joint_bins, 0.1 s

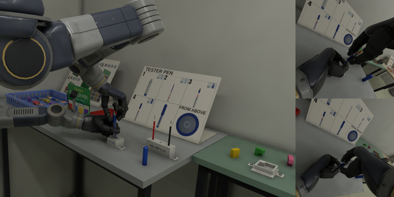R joints 0 105 -115 88 66 -80 111, 518 4 971, 6 -6 -100, 94 -32 7, 15, tips 15 32 124, 23 62 125, 7 62 125, -10 40 66, -22 39 59. L joints 61 23 -86 90 80 -24 22, 522 -11 918, 10 -96 -26, -99 -10 0, 0, tips 18 -44 121, 18 -48 122, 7 -45 62, -10 -43 55, -22 -42 51. Torso joints 591. Base. Camera -91 -660 1248, 75 63 -22, 65 -75 8

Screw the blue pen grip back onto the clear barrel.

143 132 128 136 124 160 91 39 128 128 128 128 128 128 128 128 128 128 128 128 128 128 129 128 128 128 128 128 128 129 0 128 128 128 128 128 128 128 128 128 128 128 128 128 128 128 128 128 128 128
